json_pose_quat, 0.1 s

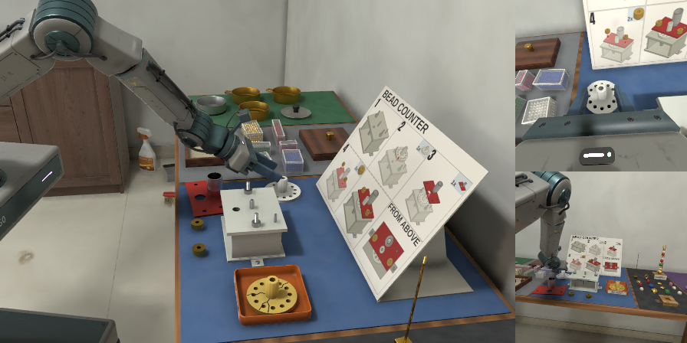R 730 183 67, 80 22 -55, 27 -96 0, 48. Camera 799 -837 636, -9 87 -49, 99 12 2
{"arm": {"position": [0.730, 0.183, 0.067], "rotation": [0.062, -0.873, -0.120, -0.468], "gripper": 0.048}}

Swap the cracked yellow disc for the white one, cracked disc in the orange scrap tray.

{"arm": {"position": [0.742, 0.187, 0.050]}}
